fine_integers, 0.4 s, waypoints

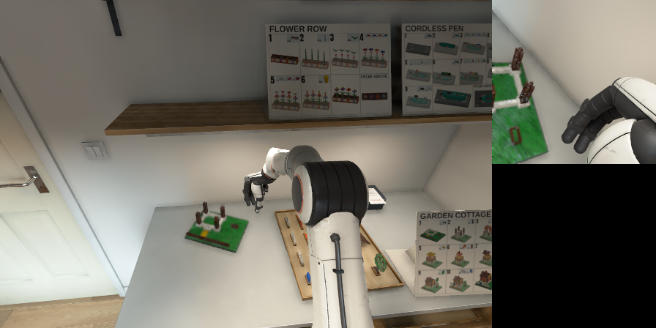R 755 49 139, -14 2 -99, 93 34 -13, 37, tips 21 36 177, 34 96 178, 9 94 178, -14 57 94, -30 56 85. Base. Camera 31 149 823, 84 -7 -54, -9 -100 0
75548,4943,13862,-17302,-24632,1019,3726,2118,3614,17653,3357,9569,17835,893,9371,17808,-1387,5712,9384,-3034,5557,8476,0,0,0

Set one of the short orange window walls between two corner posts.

75950,75,13821,-20703,-21781,1934,2102,2177,4555,17558,3309,8466,17739,893,8392,17711,-1395,5724,9331,-3000,5539,8426,0,-10,0
